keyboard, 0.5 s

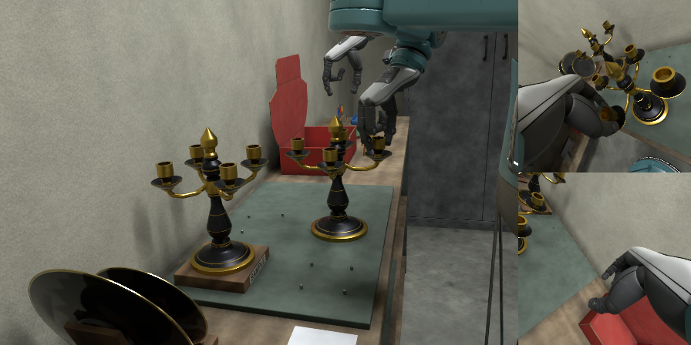R 196 145 1110, 0 100 0, -100 0 1, 28, tips 15 17 124, 15 76 125, 6 44 74. L 208 206 803, 0 100 0, 84 0 54, 17, tips 15 -24 124, 15 -70 125, 6 -44 74. Camera 408, -2 30 95, 100 8 0

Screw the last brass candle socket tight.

L> a1 f1 e1 x8 thumb 0 -4 0 index 0 6 0
